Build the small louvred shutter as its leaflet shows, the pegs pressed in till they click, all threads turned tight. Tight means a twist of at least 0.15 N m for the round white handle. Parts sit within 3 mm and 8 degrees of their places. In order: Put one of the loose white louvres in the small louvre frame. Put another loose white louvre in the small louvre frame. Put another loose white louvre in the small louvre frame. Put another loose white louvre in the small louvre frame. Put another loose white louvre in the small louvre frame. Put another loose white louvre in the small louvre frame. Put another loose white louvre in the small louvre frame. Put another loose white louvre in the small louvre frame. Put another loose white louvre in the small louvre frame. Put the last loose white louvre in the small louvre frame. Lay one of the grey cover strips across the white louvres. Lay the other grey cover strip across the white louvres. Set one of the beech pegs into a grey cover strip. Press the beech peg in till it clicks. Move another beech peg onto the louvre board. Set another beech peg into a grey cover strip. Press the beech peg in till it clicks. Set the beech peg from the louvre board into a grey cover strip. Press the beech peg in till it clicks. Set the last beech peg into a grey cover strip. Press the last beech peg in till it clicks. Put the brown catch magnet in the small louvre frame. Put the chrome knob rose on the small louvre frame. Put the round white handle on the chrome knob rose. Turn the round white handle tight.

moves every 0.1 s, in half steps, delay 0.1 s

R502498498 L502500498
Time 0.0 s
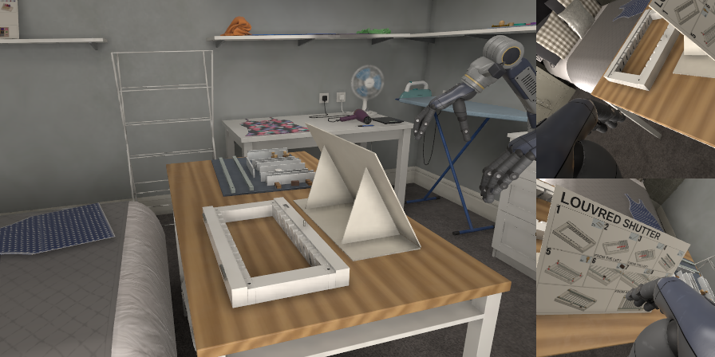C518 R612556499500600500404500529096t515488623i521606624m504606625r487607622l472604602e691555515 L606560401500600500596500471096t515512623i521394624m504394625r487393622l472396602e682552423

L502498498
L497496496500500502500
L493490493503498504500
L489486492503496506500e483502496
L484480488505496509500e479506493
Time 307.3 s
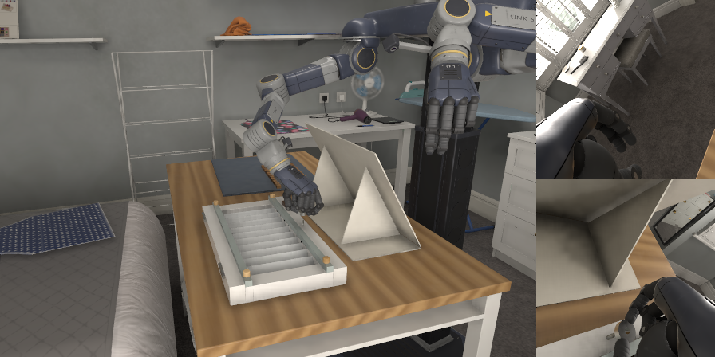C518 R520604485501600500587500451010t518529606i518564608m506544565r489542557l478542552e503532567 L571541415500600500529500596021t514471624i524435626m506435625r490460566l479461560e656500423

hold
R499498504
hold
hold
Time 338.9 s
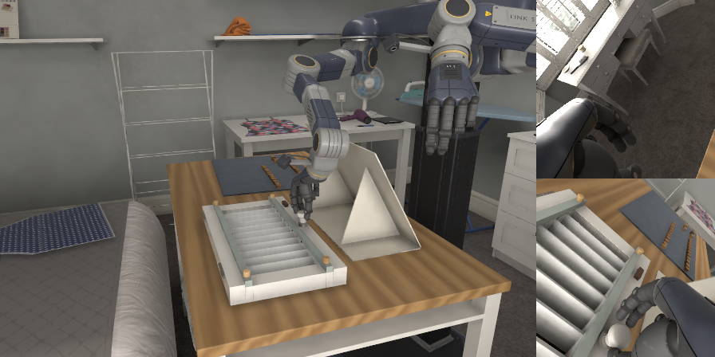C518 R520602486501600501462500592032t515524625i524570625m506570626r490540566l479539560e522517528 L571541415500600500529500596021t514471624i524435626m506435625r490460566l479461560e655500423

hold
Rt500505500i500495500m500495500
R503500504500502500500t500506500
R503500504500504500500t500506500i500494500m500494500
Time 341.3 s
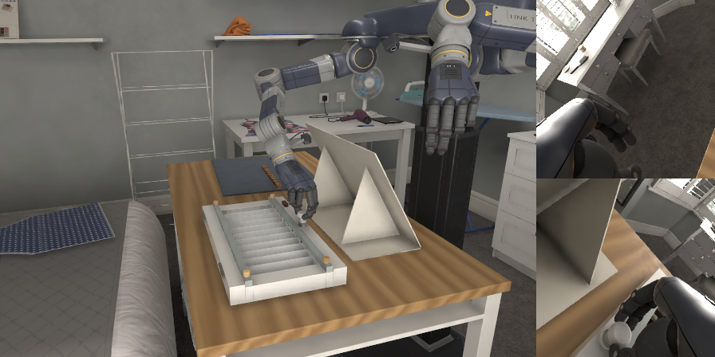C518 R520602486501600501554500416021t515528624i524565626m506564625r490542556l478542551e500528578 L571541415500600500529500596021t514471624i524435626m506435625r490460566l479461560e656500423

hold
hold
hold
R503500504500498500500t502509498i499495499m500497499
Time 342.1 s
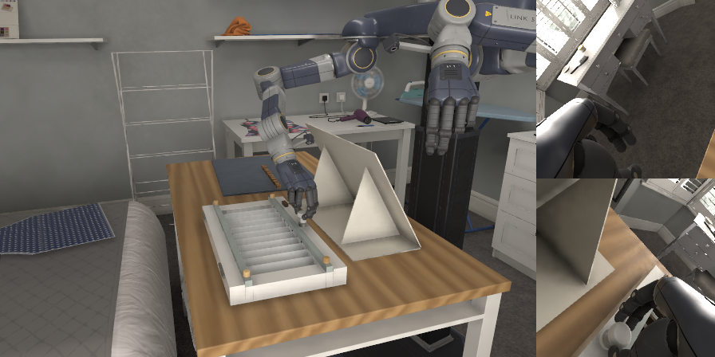C518 R520602486500600501558500418025t515526624i524566626m506565625r490542556l478542551e500527579 L571541415500600500529500596021t514471624i524435626m506435625r490460566l479461560e656500423

R501500504500410500500t500497500i500504500m500504500
R500498502500402500500
R502498500500400500500i500502500
R502498500500400500500r500499502l500500503
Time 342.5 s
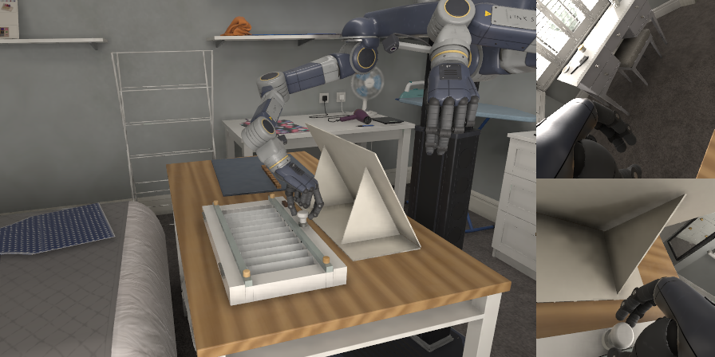C518 R520602486500600501596500474032t515523624i524570626m506570625r490542556l478542551e503530565 L571541415500600500529500596021t514471624i524435626m506435625r490460566l479461560e656500423

R500498502500402500500i500500499r500499506l501498505
R499498504500402500500r500499505l501497504
R501498504500400502500l500498504
R500498502500400502500r500500502l500499504
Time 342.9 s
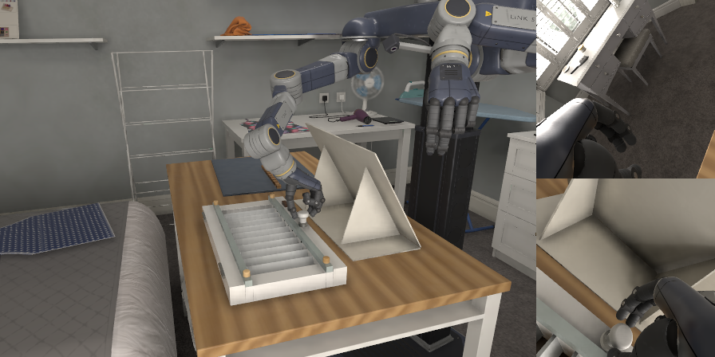C518 R521602486501600500588499547033t515523624i524570625m506570625r490541562l479540556e513527542 L571541415500600500529500596021t514471624i524435626m506435625r490460566l479461560e656500423

R498498502500400502500t500501500r500500502l500500502
R498498502500402502500r500500502l501500502
R499498504500402502500r500500502
R499498504500400500500r500500502
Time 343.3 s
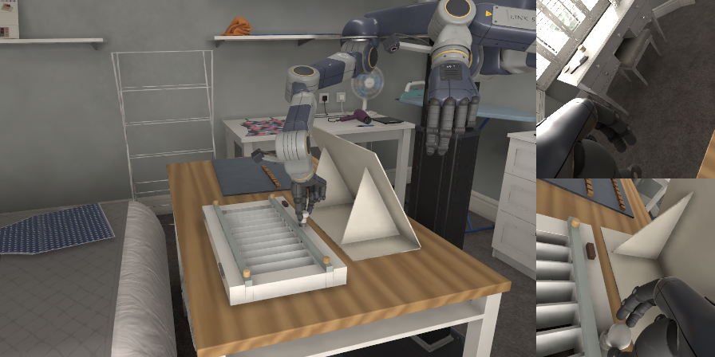C518 R520602486501600501532499595032t515523624i524571625m506570625r490541564l479539559e523524529 L571541415500600500529500596021t514471624i524435626m506435625r490460566l479461560e655500423

R500498502500404500500
R500498502500422500500
R500498502500442500500
R500500502498468500500
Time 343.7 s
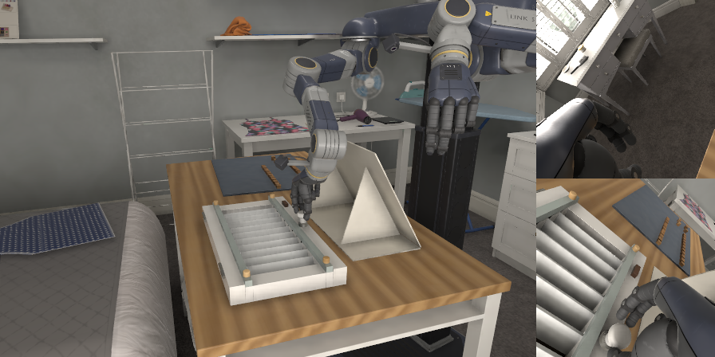C518 R520602486500600501462499593032t515524624i524571625m506570625r490540565l479539560e522517528 L571541415500600500529500596021t514471624i524435626m506435625r490460566l479461560e655500423

hold
R501498504500500500500
hold
Rt500504500i500497500m500496500
Rt500505500m500495500
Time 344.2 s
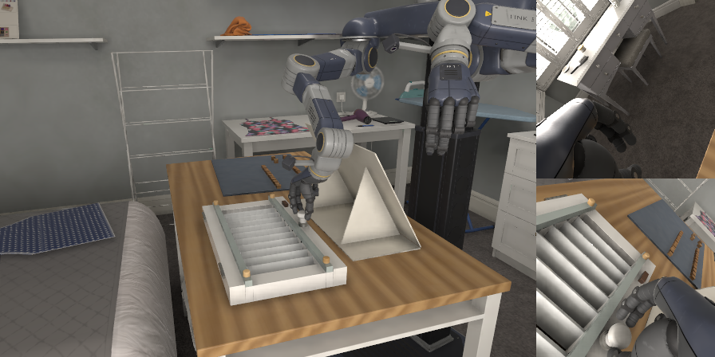C518 R520602486500600501458499591032t515524624i524570625m506570625r490540565l479539560e521517528 L571541415500600500529500596021t514471624i524435626m506435625r490460566l479461560e655500423

Rt500502500i500496500m500495500
R501498504500502500500t500499500i500497501m500495500
R501498504500506500500i500496501m500495500
R501500504500520500500i500495500m500500499
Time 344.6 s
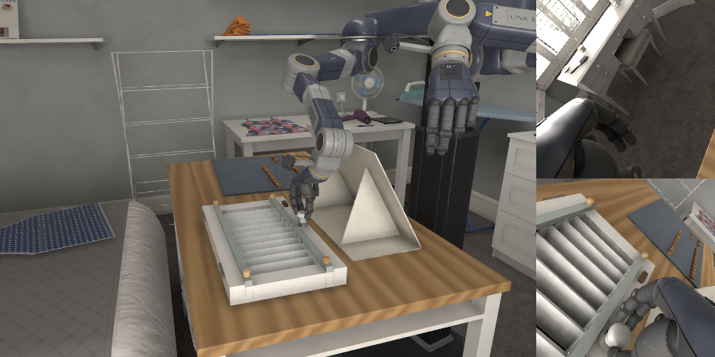C518 R520602486500600501459499591026t515524625i524566626m506564626r490540565l479539560e521517528 L571541415500600500529500596021t514471624i524435626m506435625r490460566l479461560e655500423

R502500502500538500500i500493500m500501500
R502500502500566500500t500503500i500498500m500499500
R502500502500588502500t501509498i499497499m500495499l500500499
R502500502500598502500t501514496i498494497m500493497r500500497l500500497
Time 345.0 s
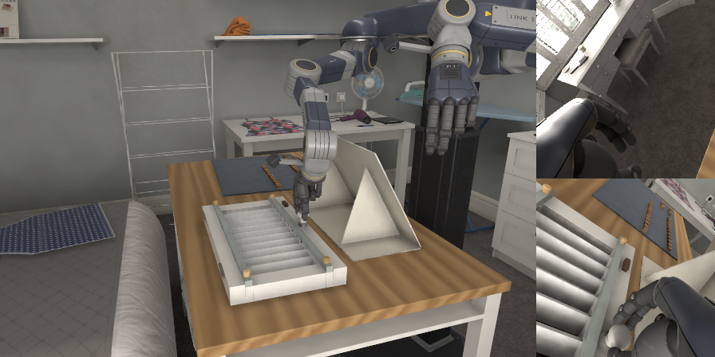C518 R520602486500600501498499600024t515524625i525563626m506564626r490540565l479539560e523520527 L571541415500600500529500596021t514471624i524435626m506435625r490460566l479461560e655500423

R502500502498600500500t502517495i498491496m499491496
R503500504498600500500r500500497l501500497
R503498504498600500500t501513497i499492497m500493497r500500497l501501497
R500498502500600500500t500511498i499493498m500494498
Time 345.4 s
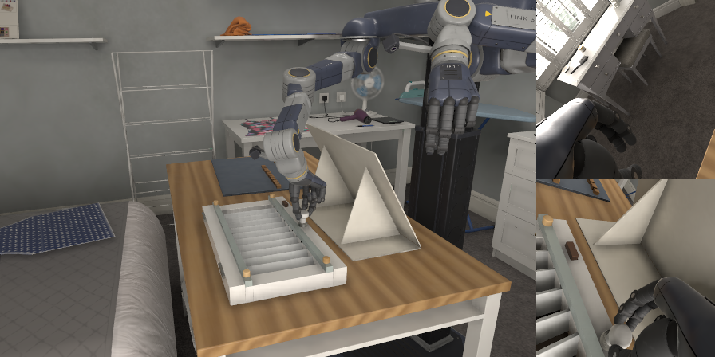C518 R520602486500600501568499573021t515527624i524562625m506563625r490540562l479539556e521525531 L571541415500600500529500596021t514471624i524435626m506435625r490460566l479461560e655500423

R500500502500600500500t500510498i499494499r500500497l500500498
R500500502500600502500t501511498l500500498
R500500502500600502500t501513497i498492498m500492497r500501497l500500498
R498500502498600500500t501515496l500501498
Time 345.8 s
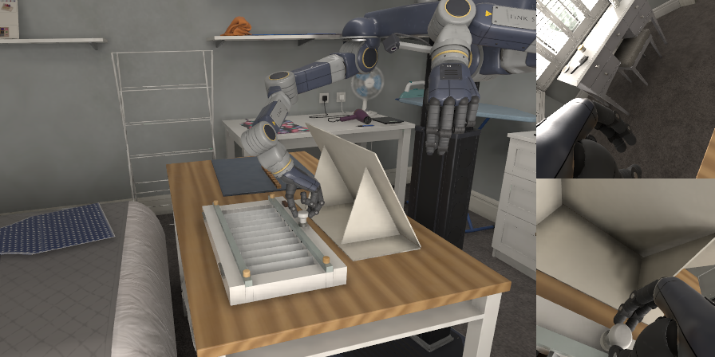C518 R521602486500600502600500505022t515526624i525562626m506563625r490540559l479540553e509528548 L571541415500600500529500596021t514471624i524435626m506435625r490460566l479461560e656500423

R498500502498600500500t502516496i498492497m500491497e467506608
R499500504500600502500r499501499l500501499
R499500504500598502500l500501499
R499500504498582502500
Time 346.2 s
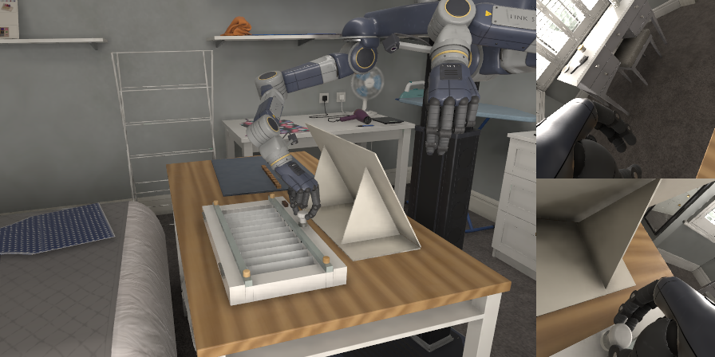C518 R521602486501600502569501428021t515527624i524562625m507563625r490542557l478541551e501529575 L571541415500600500529500596021t514471624i524435626m506435625r490460566l479461560e656500423

R499500504498560500500r500501499
R499500504498532500500
Rt501513497i499493498m499492497r500501499
Rt501514496i499492497m499491496
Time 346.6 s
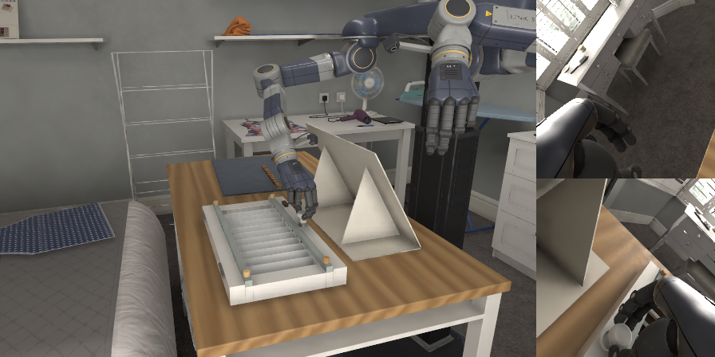C518 R520602486501600500546500411021t515527624i524563625m507563625r490543556l478542551e500525580 L571541415500600500529500596021t514471624i524435626m506435625r490460566l479461560e656500423

Rt501515496
Rt501511497i499494498m500493497
R501500504500498502500t500504499i499498499m500498499
R501500504500492502500t500499500i500501500m500501500
R501500504502474500500t500498500i500502500m500502500
R501500504502452500500t500497500i500503500m500503500
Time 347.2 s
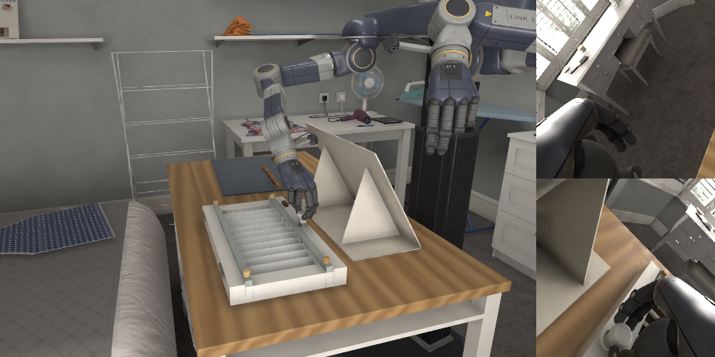C518 R520602486500600500548500412023t515526624i525564625m506565625r490543556l478542551e500525580 L571541415500600500529500596021t514471624i524435626m506435625r490460566l479461560e656500423

R501500504500428500500t500495500i500503500m500504500
R503500504500410500500t500498500i499505500m500505500r500498504l500499504
R502498502500402498500r500499504l500499503
R502498502500400498500t500501500i499502500m500501500r500498507l501498506
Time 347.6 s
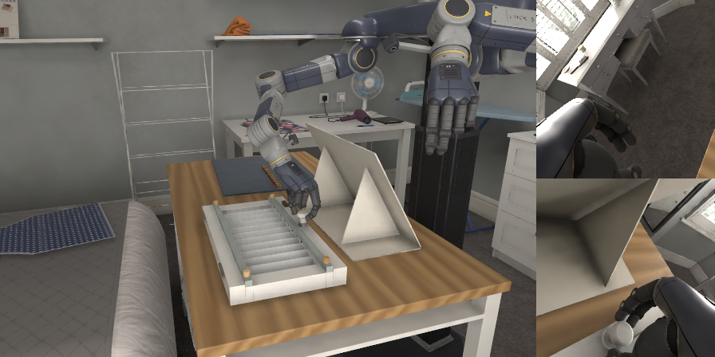C518 R520602486500600501585501447032t515522624i525568625m506569626r490542557l478541552e502529570 L571541415500600500529500596021t514471624i524435626m506435625r490460566l479461560e656500423

R502498502500400500500l500499503
R502498502500400500500r500500503l500500503
R501498504500400500500r500500502l500500502
R501498504500402502500r500500502l501499502
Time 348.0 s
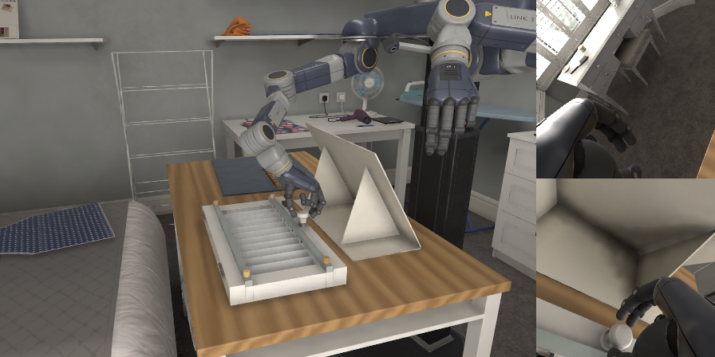C518 R520602486501600501598499521033t515523624i524571625m506571625r490540563l478540557e510528547 L571541415500600500529500596021t514471624i524435626m506435625r490460566l479461560e656500423

R500498502500402502500r500500502l501500501
R500498502500400502500l501500501
R498498502498400502500r500500501
R499498504498400500500
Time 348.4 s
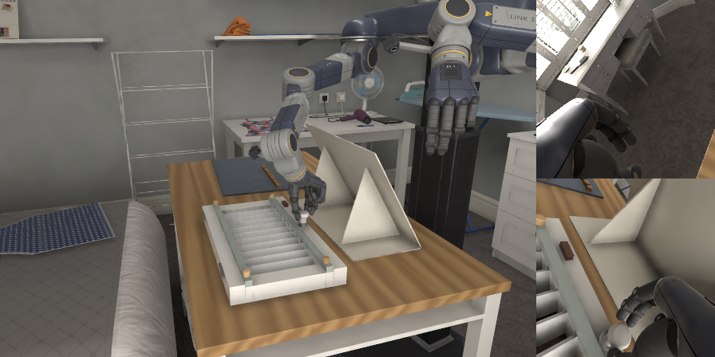C518 R521602486501600501557499582033t515523624i524571625m506571625r490541566l479539559e521525530 L571541415500600500529500596021t514471624i524435626m506435625r490460566l479461560e656500423

R499500504500402500500
R500500502500404502500
R502498502500420502500
R500498502500442500500
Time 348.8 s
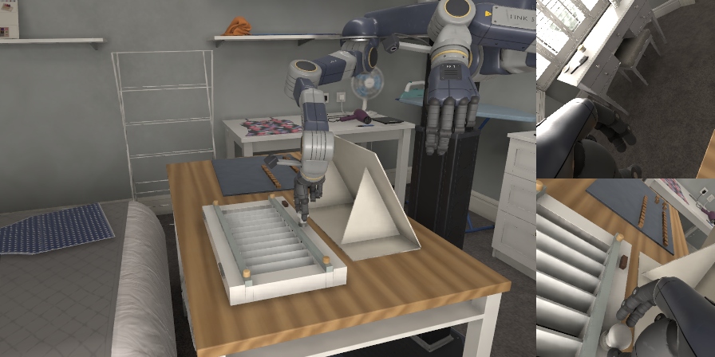C518 R520602486500600501485499599033t515523624i524571625m506571625r490540566l479539559e523520528 L571541415500600500529500596021t514471624i524435626m506435625r490460566l479461560e655500423

R500498502500470500500
R501498504500490500500
hold
hold
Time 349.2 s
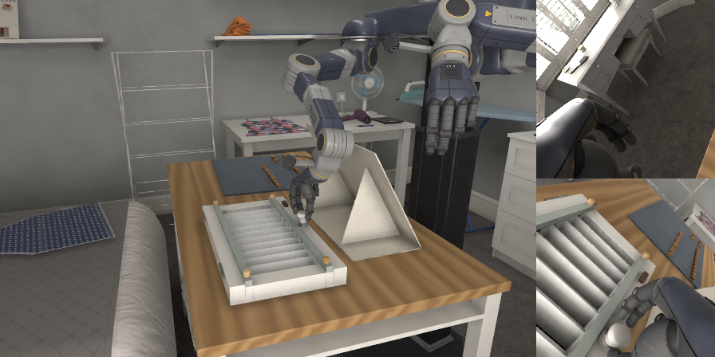C518 R520602486500600501458499591033t515523624i524571625m506571625r490540566l479539559e522517528 L571541415500600500529500596021t514471624i524435626m506435625r490460566l479461560e655500423

R500500502500502500500t500504500i500496500m500495500
Rt500505500i500495500
R503498504500504500500i500495500m500494500
R503498504500508500500t500499500i500495500m500494500
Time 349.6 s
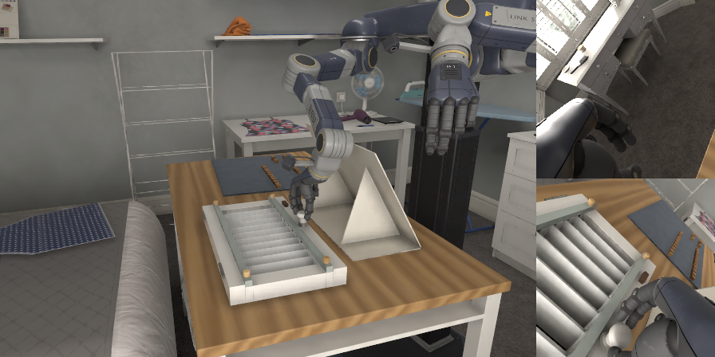C518 R520602486500600501458499591027t515525624i524567625m506567626r490540566l479539559e522517528 L571541415500600500529500596021t514471624i524435626m506435625r490460566l479461560e655500423

R501500504500520500500i500495500m500494500
R501500504498536500500t500502499i500499499m500499499
R502500502498564500500t501510498i500499499m500498498r500500499l500500499
R502500500500590500500t502516496i499496498m500495497r500500497l500500497
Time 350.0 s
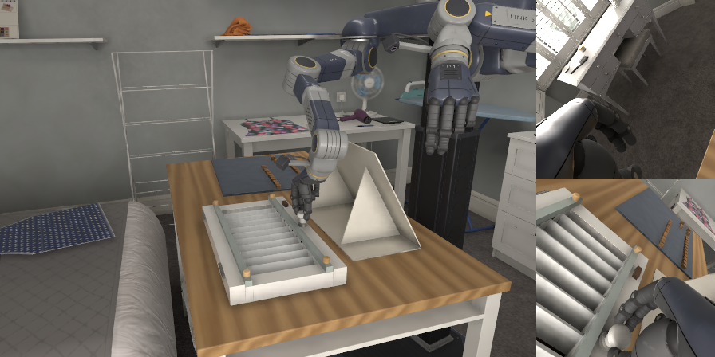C518 R520602486500600501474499596024t515524624i524563625m506563626r490540566l479539559e522518528 L571541415500600500529500596021t514471624i524435626m506435625r490460566l479461560e655500423

R500500502500598500500t502518496i499493498m500493497
R501498504500600502500t502516496m500492497r500500497l501500497
R501500504500600502500r500500497
R501500504500600500500l501501498
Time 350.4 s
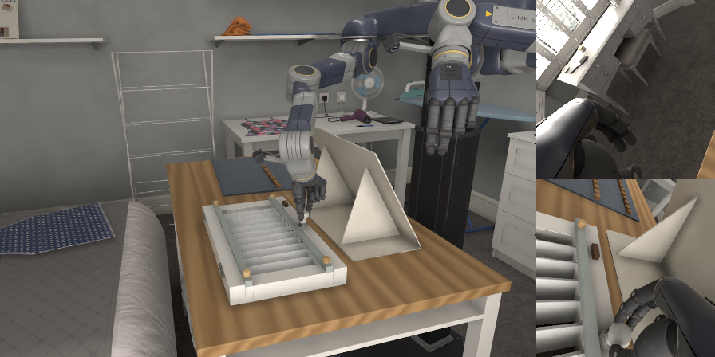C518 R520602486500600501553499585022t515527624i524564625m506564625r490540562l479539556e521525531 L571541415500600500529500596021t514471624i524435626m506435625r490460566l479461560e655500423

R501500504498600500500r500500497l500500498
R501500504498600500500
R501500504498600500500t503515496r500501497l500500498
R501500504500600502500
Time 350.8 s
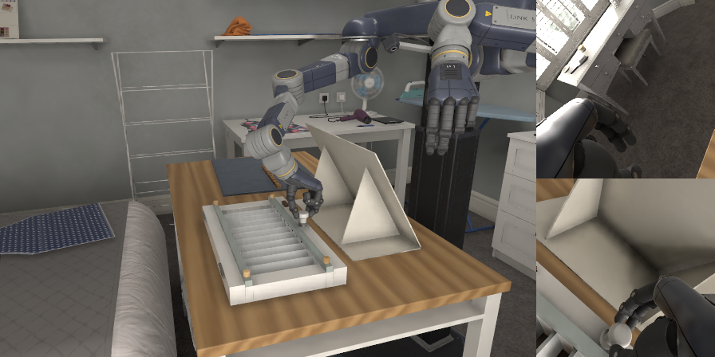C518 R520602486500600501594499533022t514527624i524564625m506564625r490540560l479539554e512528543 L571541415500600500529500596021t514471624i524435626m506435625r490460566l479461560e655500423

R501500504500600502500
R501500504498600500500r500501498l500501499
R501500504498600500500
R501500504498598502500
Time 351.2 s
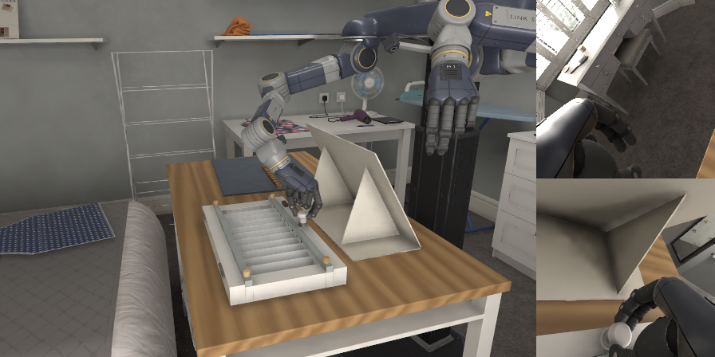C518 R520602486500600502591500458022t515527624i524564625m506564625r490541557l479540552e503530566 L571541415500600500529500596021t514471624i524435626m506435625r490460566l479461560e656500423

R501500504498582502500t503515496r499501499l500501499e484470559
R503500504498560500500
R503500504498532500500
Rt502513497i498494499m499493498r500501500
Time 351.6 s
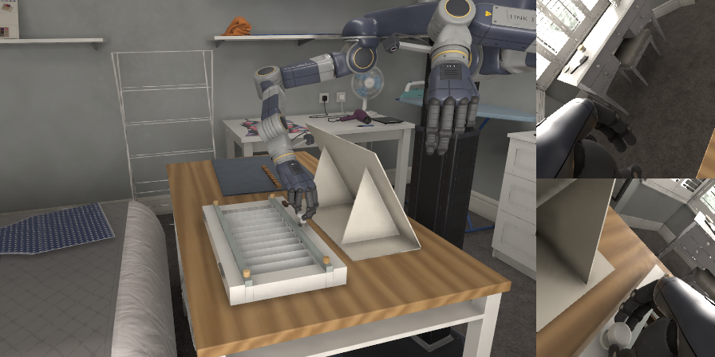C518 R520602486501600501549500413022t515527624i524564625m506563625r490542556l478541551e500525579 L571541415500600500529500596021t514471624i524435626m506435625r490460566l479461560e656500423

Rt502510498i499495499m499494498
hold
Rt502509498i499496499m500496498
R503500504500498500500t500503499i499499499m500499499
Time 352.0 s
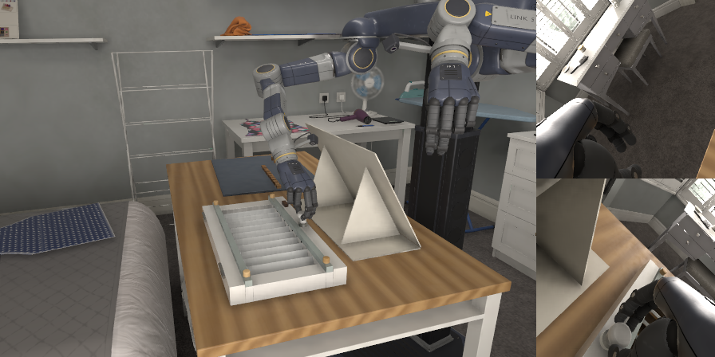C518 R520602486501600500546500411022t516527624i524564625m506563625r490543556l478542551e499524580 L571541415500600500529500596021t514471624i524435626m506435625r490460566l479461560e656500423

R503500504500492500500t500499500i500501500m500501500
R503500504500474502500t500498500i500502500m500502500
R503500504500452500500t500497500i500503500m500503500
R501500504500428500500t500496500i500503500m500503500
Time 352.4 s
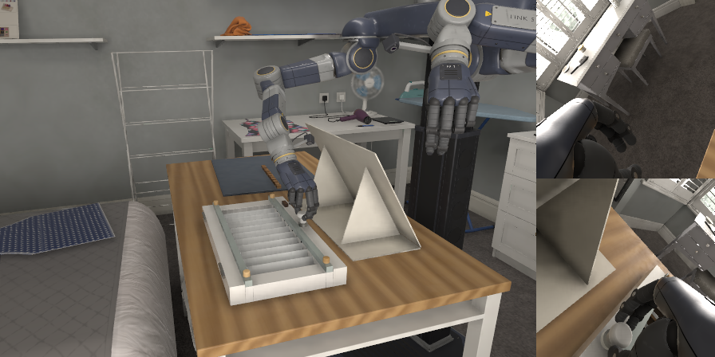C518 R520602486500600501558501419026t515525624i524566625m506566625r490543556l478542551e500526579 L571541415500600500529500596021t514471624i524435626m506435625r490460566l479461560e656500423

R500498502500410500500t500498500
R500498502500402500500m500501500
R502498502500400500500t500501500i500502500m500502500r500499501l500499501
R502498502500402500500r500500503
